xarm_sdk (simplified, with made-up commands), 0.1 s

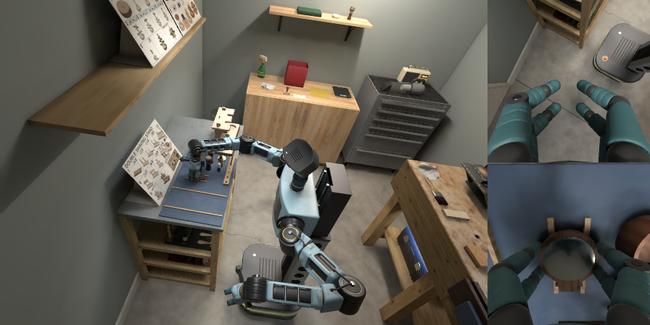R 581 -246 27, 0 0 -100, -3 -100 0, 69, tips 20 -42 131, 19 43 132, -19 42 131, -19 -41 131. L 263 420 103, 24 -26 -93, -87 -48 -9, 21, tips 19 18 131, 19 -19 131, -19 -19 131, -19 18 131. Base. Camera 305 821 1155, 0 -74 -67, -99 -10 11
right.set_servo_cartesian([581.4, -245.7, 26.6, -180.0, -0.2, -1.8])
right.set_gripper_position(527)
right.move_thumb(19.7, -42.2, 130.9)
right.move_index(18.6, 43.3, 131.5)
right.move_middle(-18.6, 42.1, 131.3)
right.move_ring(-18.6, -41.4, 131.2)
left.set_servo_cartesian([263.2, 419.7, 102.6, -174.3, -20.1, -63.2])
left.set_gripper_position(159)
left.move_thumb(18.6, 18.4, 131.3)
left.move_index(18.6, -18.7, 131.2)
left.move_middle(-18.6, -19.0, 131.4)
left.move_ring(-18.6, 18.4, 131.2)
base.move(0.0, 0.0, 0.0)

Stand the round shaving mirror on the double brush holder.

right.set_servo_cartesian([581.4, -245.4, 40.1, -180.0, -0.3, -1.8])
right.set_gripper_position(416)
right.move_thumb(18.7, -23.2, 128.9)
right.move_index(18.6, 11.3, 126.6)
right.move_middle(-18.6, 9.1, 125.3)
right.move_ring(-18.6, -8.4, 125.2)
left.set_servo_cartesian([263.3, 419.7, 102.5, -174.4, -20.1, -63.1])
left.set_gripper_position(161)
left.move_thumb(18.6, 18.8, 131.6)
left.move_index(18.6, -18.7, 131.5)
left.move_middle(-18.6, -19.0, 131.3)
left.move_ring(-18.6, 18.2, 131.1)
